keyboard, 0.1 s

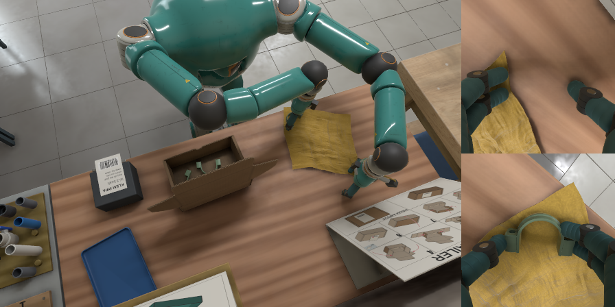R 226 833 450, 1 100 -1, 51 0 86, 58, tips 0 -40 145, 12 29 146, -12 42 147. L 389 849 231, 0 100 1, -51 1 -86, 60, tips 0 39 145, 12 -38 147, -12 -39 146. Base. Camera 1646, 1 93 36, 100 -1 0

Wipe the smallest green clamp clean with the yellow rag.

R> d15 r4 s15 e2 x15 L> z2
